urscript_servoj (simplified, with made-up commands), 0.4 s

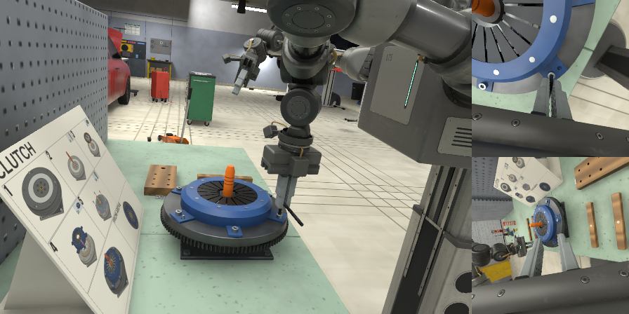R joints 104 71 -97 114 -41 29 -33, 505 -275 319, 23 78 -58, 16 -62 -76, 24. L joints 103 21 -114 134 -66 -6 -53, 377 152 127, 1 -4 -100, -95 -31 0, 5. Torso joints 799. Base. Camera 499 788 406, -2 -96 -29, -99 -2 12
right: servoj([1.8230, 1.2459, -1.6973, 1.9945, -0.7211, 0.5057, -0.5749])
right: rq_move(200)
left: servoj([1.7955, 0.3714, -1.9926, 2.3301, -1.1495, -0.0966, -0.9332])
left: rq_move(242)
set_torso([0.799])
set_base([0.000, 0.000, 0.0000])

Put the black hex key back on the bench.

right: servoj([1.8234, 1.2458, -1.6968, 1.9963, -0.7212, 0.5044, -0.5736])
left: servoj([1.8778, 0.4355, -1.9268, 2.4048, -1.1415, -0.0471, -1.0622])
left: rq_move(255)
set_base([0.000, 0.000, 0.0005])
